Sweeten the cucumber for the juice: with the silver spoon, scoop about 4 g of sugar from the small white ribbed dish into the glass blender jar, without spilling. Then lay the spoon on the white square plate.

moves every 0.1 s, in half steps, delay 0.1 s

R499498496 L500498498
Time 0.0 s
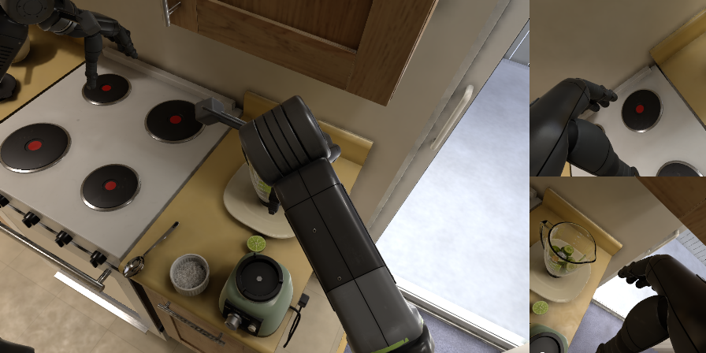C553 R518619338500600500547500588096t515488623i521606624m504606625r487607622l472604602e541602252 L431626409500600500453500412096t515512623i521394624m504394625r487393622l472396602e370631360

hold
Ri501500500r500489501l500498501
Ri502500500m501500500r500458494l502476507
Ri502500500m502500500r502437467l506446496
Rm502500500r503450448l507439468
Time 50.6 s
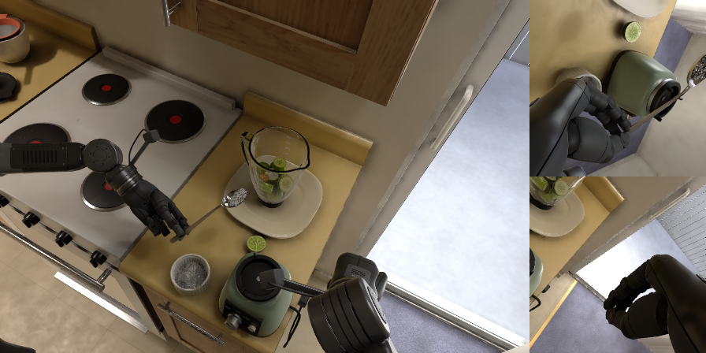C553 R543656305511599495541500591000t515542624i523550626m506550625r490542560l479540555e559632217 L470675346561493421465408481000t516460624i524447625m506449625r490457556l478458551e353651359

L563450541493486505500e558490515
L561456541493486505500e558494513
L559460542493488505500e559496511
L555466542491488506500e559502509
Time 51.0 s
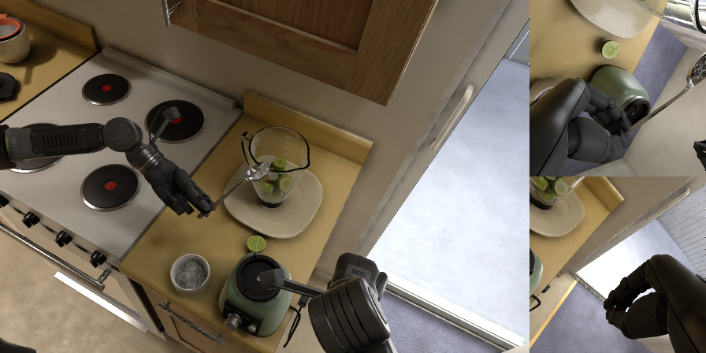C553 R543656305511599495541500591000t515542624i523550626m506550625r490542560l479540555e559632217 L483666355568493427471406482000t516460624i524447625m506449625r490457556l478458551e365647362

L551472541487490505500e558506507
L546480540484490503500e556516505
L542488537482490501500e552520504
L534490530480490500500e545526503
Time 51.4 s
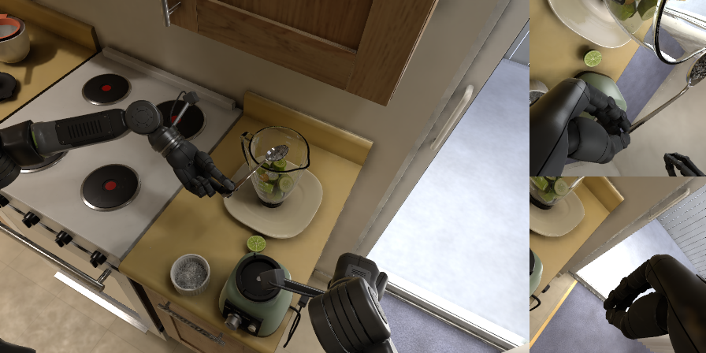C553 R543656305511599495541500591000t515542624i523550626m506550625r490542560l479540555e559632217 L494661364573488433475404490000t516460624i524447625m506449625r490457556l478458551e377649364

L524490520473492497500e531538500
L516488511470494494500e524546499
L509490504468494490500e514554497
L504492499465494488500e505560495
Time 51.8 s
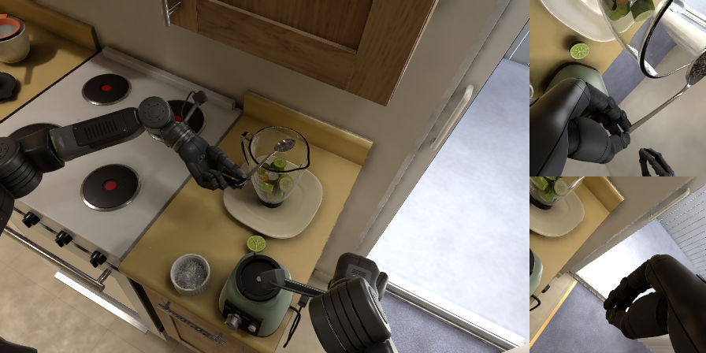C553 R543656305511599495541500591000t515542624i523550626m506550625r490542560l479540555e559632217 L499659368576475440473404507000t516460624i524447625m506449625r490457556l478458551e384656364

L502490498463494487500e505562493
L502490498463496487500e506562491
L502488500463496487500e508562488
L502490500463494487500e508562486
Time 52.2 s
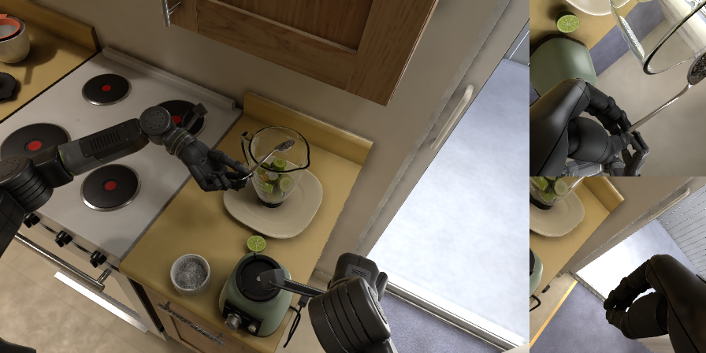C553 R543656305511599495541500591000t515542624i523550626m506550625r490542560l479540555e559632217 L500656368575454452465411530000t516460624i524447625m506449625r490457556l478458551e385667363

L502488500463494487500e507560482
L502488500463492487500e508560480
L504488499465490488500e508560478
L506486499465488488500e508558476
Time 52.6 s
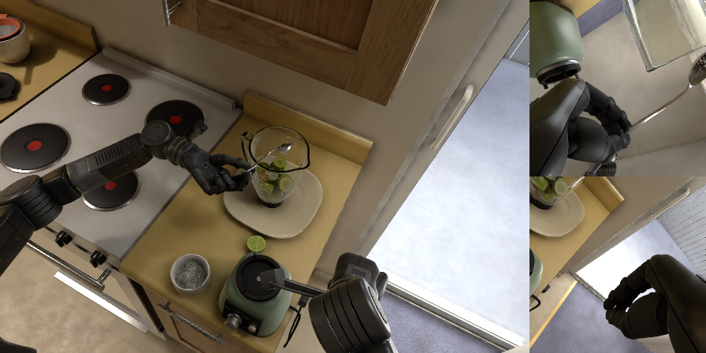C553 R543656305511599495541500591000t515542624i523550626m506550625r490542560l479540555e559632217 L501654369572437471455425549000t516460624i524447625m506448626r490457556l478458551e387680360

L507486497464488491500e507556474
L506484497464488491500e509554474
L506482499466486490500e509550472
L506482501466486490500e507544474
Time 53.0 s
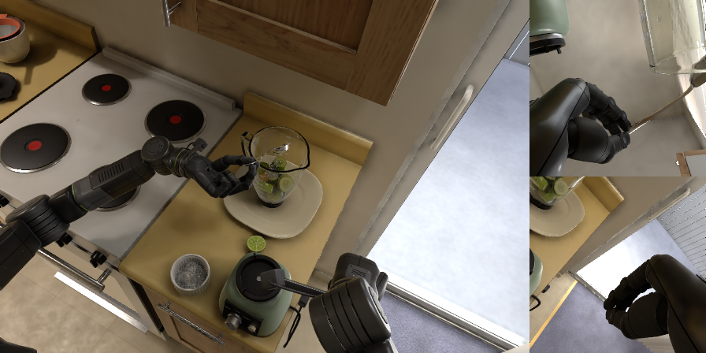C553 R543656305511599495541500591000t515542624i523550626m506550625r490542560l479540555e559632217 L503651370569428494446443562000t515460624i524447625m506448626r490457556l478458551e388691355

L505482503466486490500
L505486505466486490500
L503484506468486492500
L503486504472490493500
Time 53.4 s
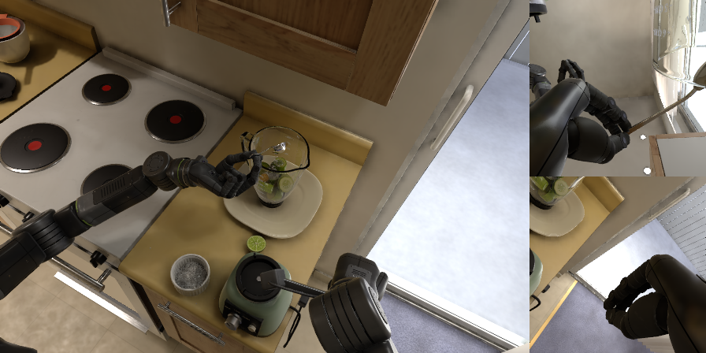C553 R543656305511599495541500591000t515542624i523550626m506550625r490542560l479540555e559632217 L505648372564425519436462567000t515460624i524448625m507448626r490457556l478458551e390698350

L500490502478492494500
L498494502487494496500
L496496501493498497500
L498498500
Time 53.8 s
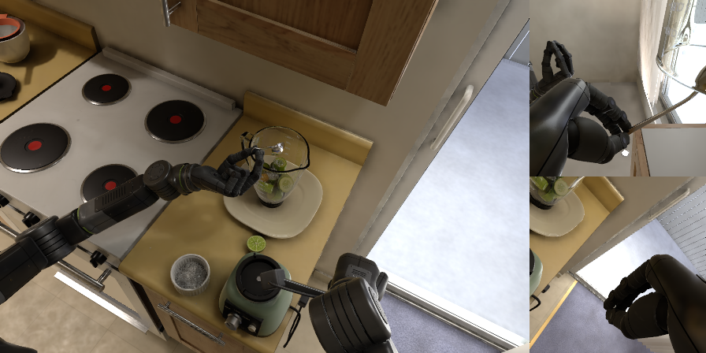C553 R543656305511599495541500591000t515542624i523550626m506550625r490542560l479540555e559632217 L505646373560427532432474568000t515460624i524448625m507447626r490457556l478458551e391701348

L498498500
hold
hold
Lm499506496
hold
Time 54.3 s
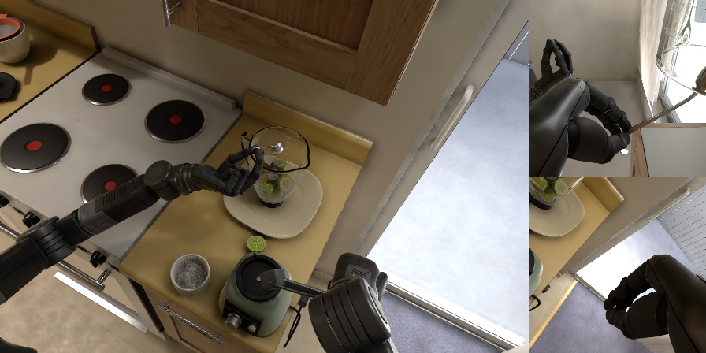C553 R543656305511599495541500591000t515542624i523550626m506550625r490542560l479540555e559632217 L505646374560426532432474568000t515460624i524448625m507447626r490457556l478458551e391702348

hold
hold
L496498499
hold
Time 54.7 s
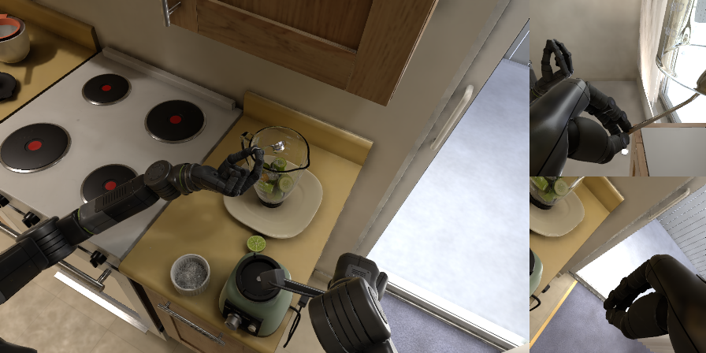C553 R543656305511599495541500591000t515542624i523550626m506550625r490542560l479540555e559632217 L505646374560426532432474568000t515460624i524448625m506447625r490457556l478458551e391702348

hold
hold
hold
hold
hold
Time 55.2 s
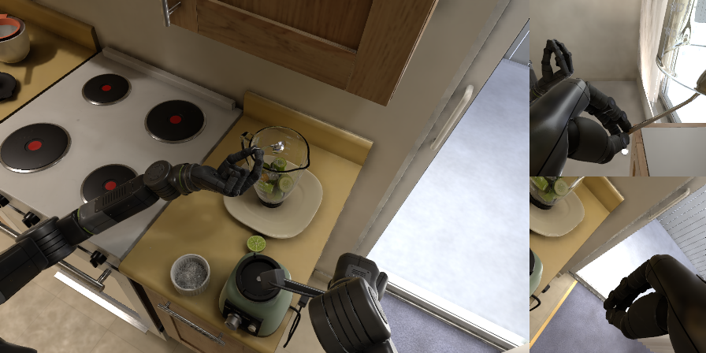C553 R543656305511599495541500591000t515542624i523550626m506550625r490542560l479540555e559632217 L505646374560426532432474568000t515460624i524448625m506447625r490457556l478458551e391702348

hold
hold
hold
hold
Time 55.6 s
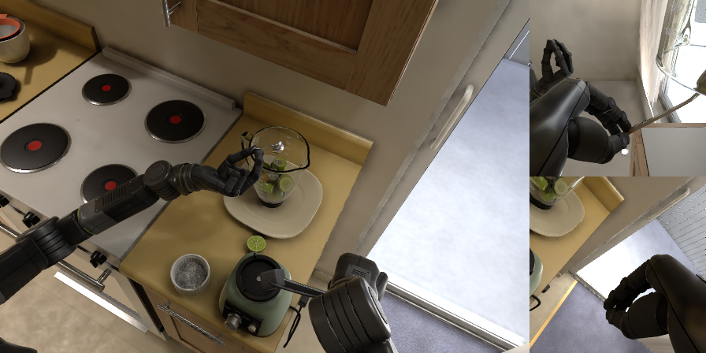C553 R543656305511599495541500591000t515542624i523550626m506550625r490542560l479540555e559632217 L505646374560426532432474568000t515460624i524448625m506447625r490457556l478458551e391702348

L496496499504502501500
L491492498511506504500
L489488498520512506500
L487486498526516507500
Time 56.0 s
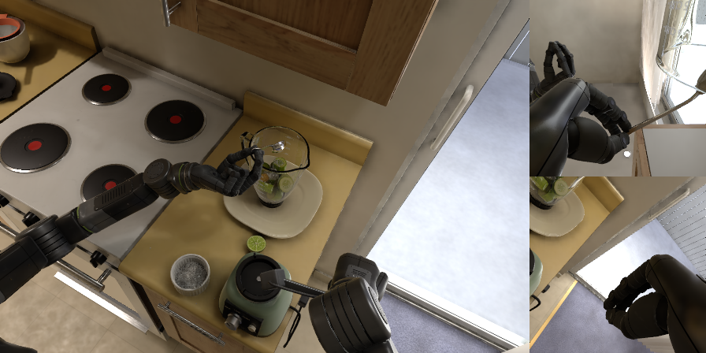C553 R543656305511599495541500591000t515542624i523550626m506550625r490542560l479540555e559632217 L505646373561426528433471569000t515460624i524448625m506447625r490457556l478458551e390700349

L485484499530518508500
L484484499532520510500
L482482499533520512500t501486495i497509496m500506498
L480480500533518514500
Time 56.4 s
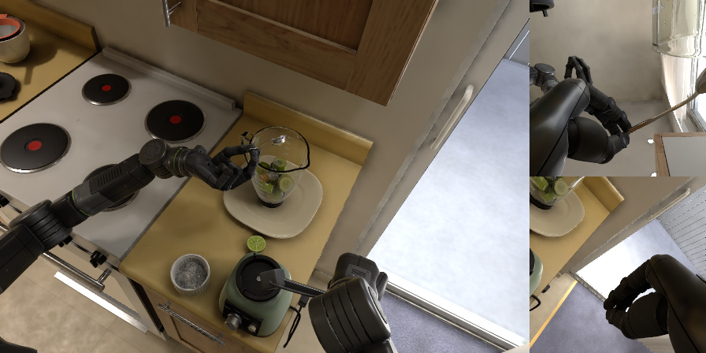C553 R543656305511599495541500591000t515542624i523550626m506550625r490542560l479540555e559632217 L503644372568427506444454569000t515460624i524448625m506447625r490457556l478458551e389692354

L468478504532514518500
L458478506529508523500
L447482508527504525500
L442486507528504527500
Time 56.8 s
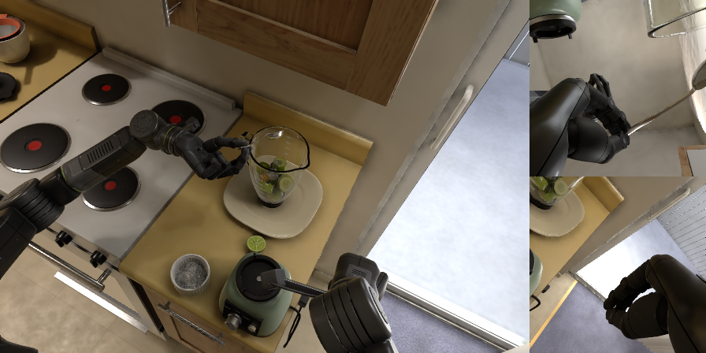C553 R543656305511599495541500591000t515542624i523550626m506550625r490542560l479540555e559632217 L498640372577438484459433561000t515460624i523448625m507448626r490457556l478458551e386680360

L440494505528504527500
L440502504528502529500
L440512504528502529500
L439520502530502529500e449454502
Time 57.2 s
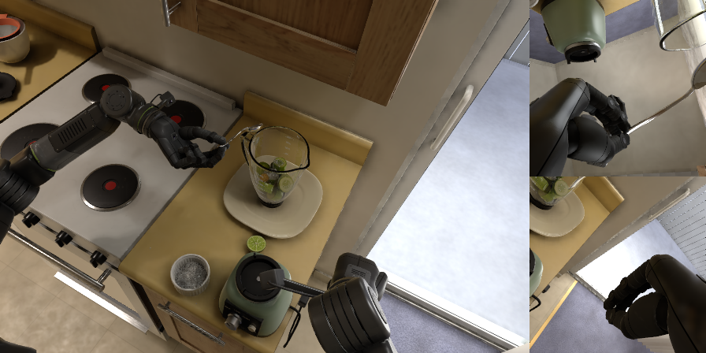C553 R543656305511599495541500591000t515542624i523550626m506550625r490542560l479540555e559632217 L487640373587458472475416548000t515460624i523448625m507448626r490457556l478458551e376669362

L443532499530504527500
L447540498528504527500
L453550499528502529500
L459556500528502529500
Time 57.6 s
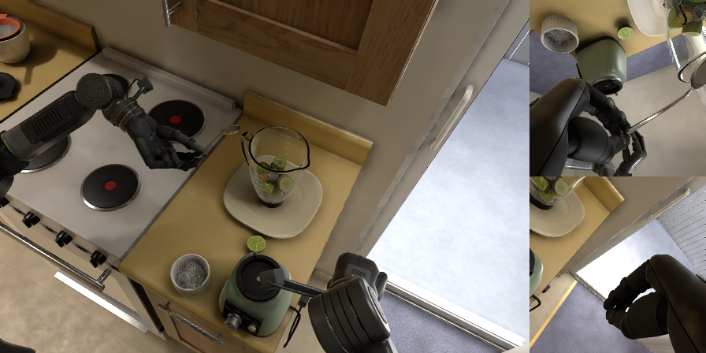C553 R543656305511599495541500591000t515542624i523550626m506550625r490542560l479540555e559632217 L475648373592483465494405530000t515460624i523448625m507448626r490457556l478458551e366662362

L467564500528502529500
L476568501528504529500
L486574503530504529500
L497576505528502529500
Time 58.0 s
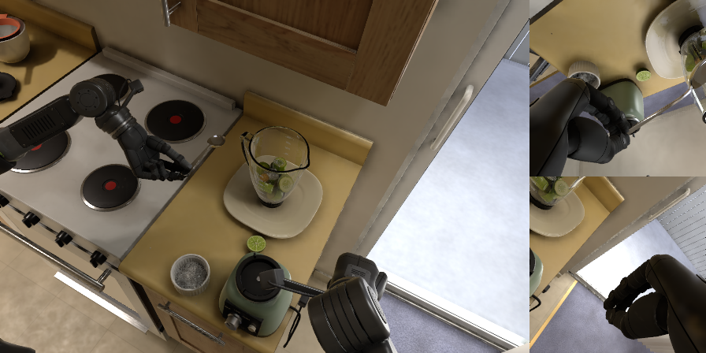C553 R543656305511599495541500591000t515542624i523550626m506550625r490542560l479540555e559632217 L469662373592509463514402511000t515460624i523448625m507449625r490457556l478458551e362659361

L507578507528502529500
L514580510528502529500
L525578512528502527500e542494508
L533578512528502527500e553492508
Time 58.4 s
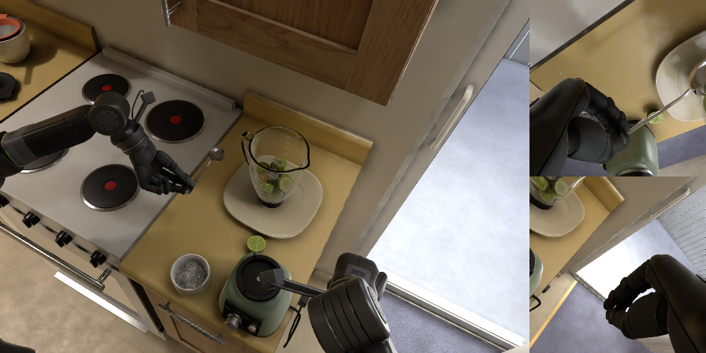C553 R543656305511599495541500591000t515542624i523550626m506550625r490542560l479540555e559632217 L469679375587535465535407492000t515460624i523448625m506449625r490457556l478458551e366659362

L540576515528502527500
R498498498 L546576516528502527500
L545570510523500522500
L541564502517500515500
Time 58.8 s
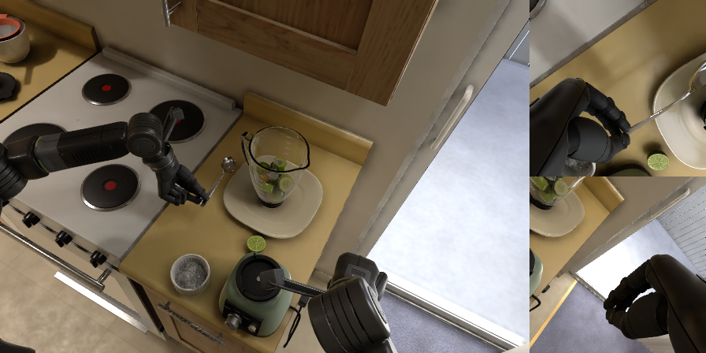C553 R543656305511599495541500591000t515542624i523550626m506550625r490542560l479540555e559632217 L477696378577557472551418474000t515460624i523447625m506449625r490457556l478458551e378658364

L533556494510500508500
L524546489
L514536489i499509496m499505497
L505524495
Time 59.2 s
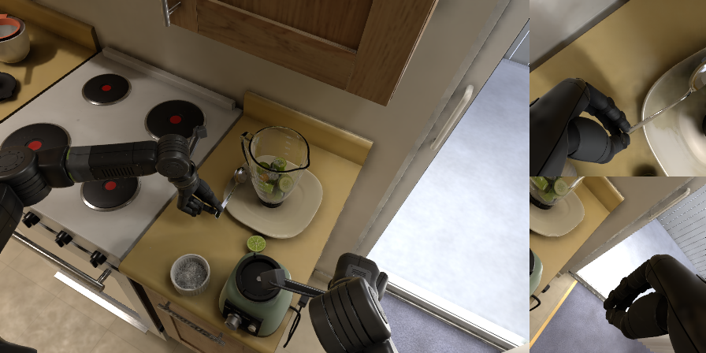C553 R543656305511599495541500591000t515542624i523550626m506550625r490542560l479540555e559632217 L484709378572565477558425468000t515460624i523447625m506449625r490457556l478458551e388662364

L500514498
L498508498
L498504498
hold
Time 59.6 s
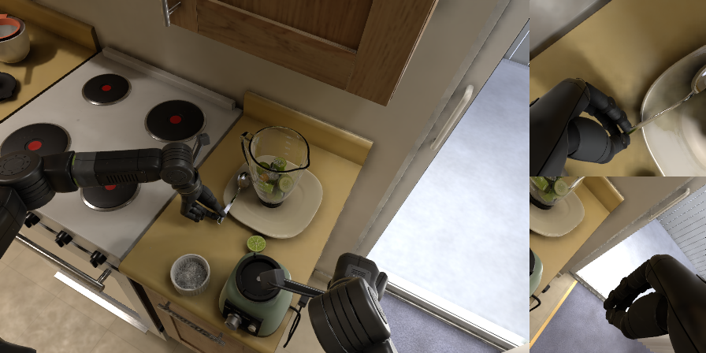C553 R543656305511599495541500591000t515542624i523550626m506550625r490542560l479540555e559632217 L486713378572565477557425468000t515460624i524448625m506449625r490457556l478458551e389664363

hold
hold
hold
hold
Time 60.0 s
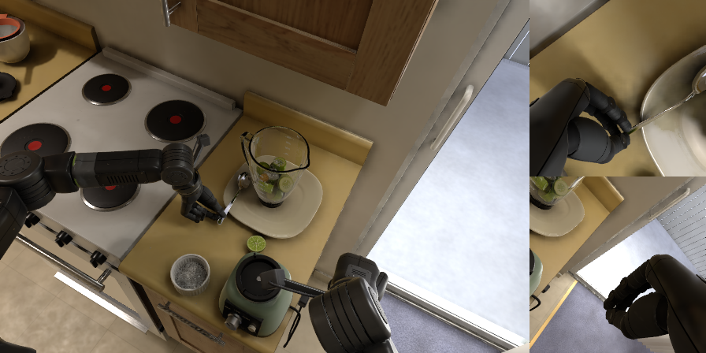C553 R543656305511599495541500591000t515542624i523550626m506550625r490542560l479540555e559632217 L486714378572565477557425468000t515460624i524448625m506449625r490457556l478458551e389664363

hold
hold
hold
hold
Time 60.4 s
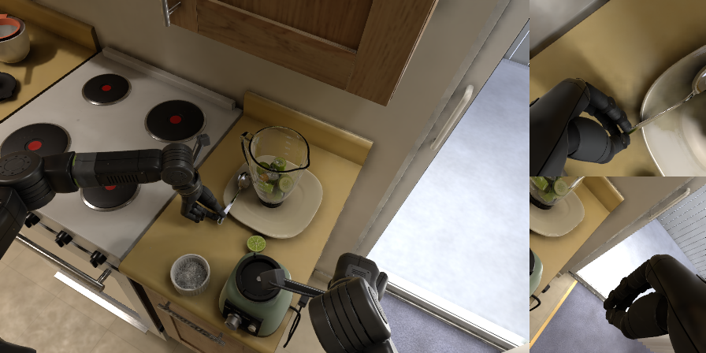C553 R543656305511599495541500591000t515542624i523550626m506550625r490542560l479540555e559632217 L486713378572565477557425468000t515460624i524448625m506449625r490457556l478458551e389664363

hold
hold
hold
hold
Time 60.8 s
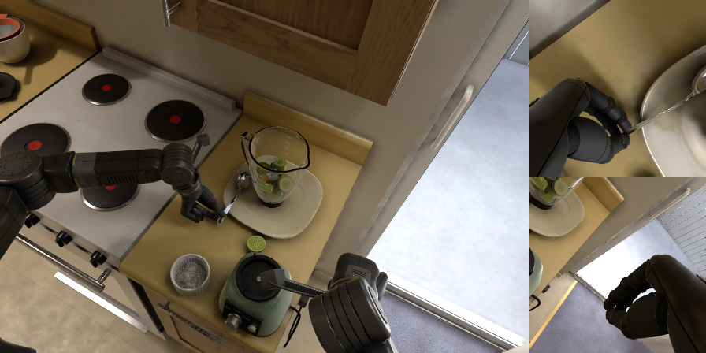C553 R543656305511599495541500591000t515542624i523550626m506550625r490542560l479540555e559632217 L486713378572565477557425468000t515460624i524448625m506449625r490457556l478458551e389664363

hold
hold
hold
Lt501485494m500504498
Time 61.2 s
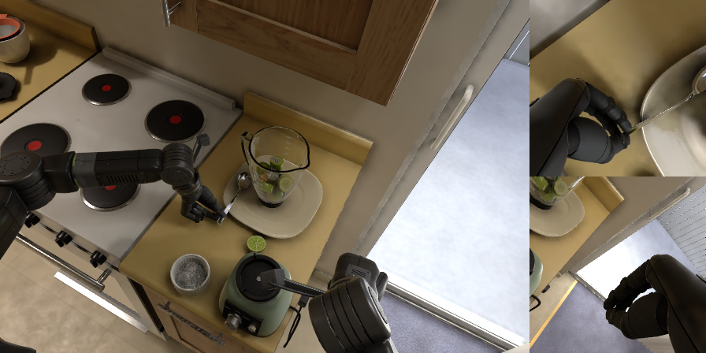C553 R543656305511599495541500591000t515542624i523550626m506550625r490542560l479540555e559632217 L486713378572565477557425468000t515460624i524448625m506449625r490457556l478458551e389664363

hold
hold
hold
hold
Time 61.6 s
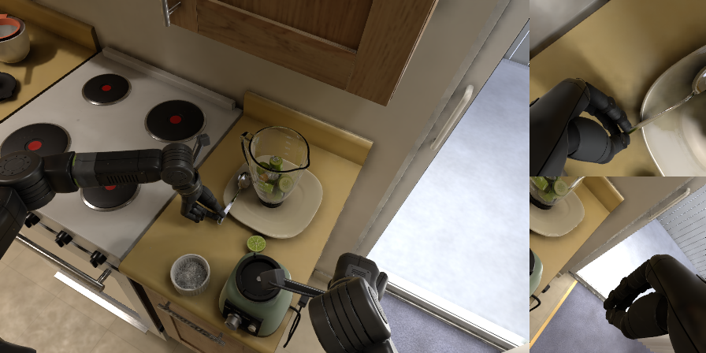C553 R543656305511599495541500591000t515542624i523550626m506550625r490542560l479540555e559632217 L486713378572565477557425468000t515460624i524448625m506448625r490457556l478458551e389664363

hold
hold
hold
hold
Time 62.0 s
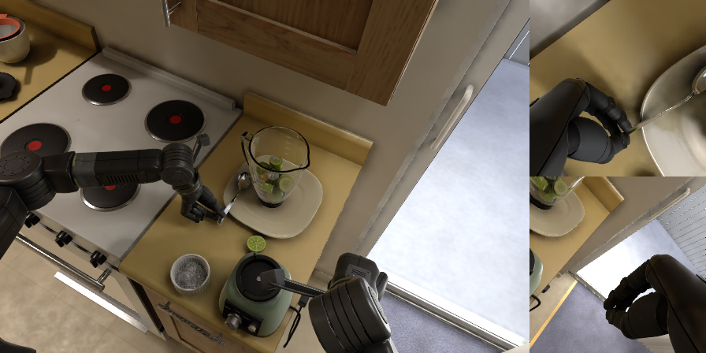C553 R543656305511599495541500591000t515542624i523550626m506550625r490542560l479540555e559632217 L486713378572565477557425468000t515460624i524448625m506448625r490457556l478458551e389664363

hold
hold
hold
hold
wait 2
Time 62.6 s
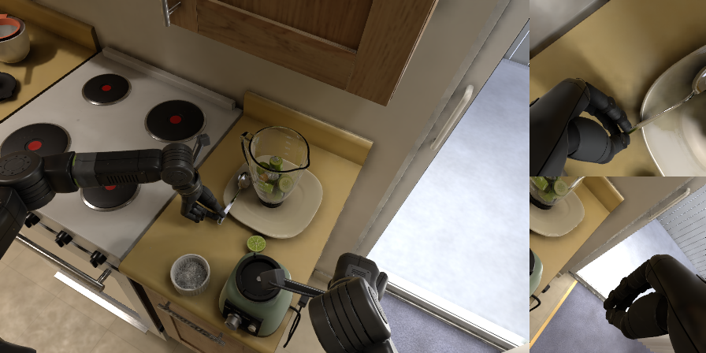C553 R543656305511599495541500591000t515542624i523550626m506550625r490542560l479540555e559632217 L486713378572565477557425468000t515460624i524448625m506448625r490457556l478458551e389664363

hold
hold
hold
hold
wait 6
